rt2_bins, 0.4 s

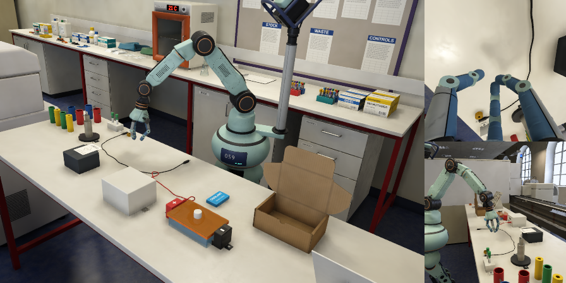R 318 -457 982, 18 -14 -97, 38 -90 20, 16, tips 0 -31 147, 7 4 147, -8 4 147. Base. Camera 1723 380 1697, -87 -27 -41, -32 95 5

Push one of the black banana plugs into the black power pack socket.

0 80 70 124 143 151 58 228 128 128 128 128 128 128 128 128 128 128 128 128
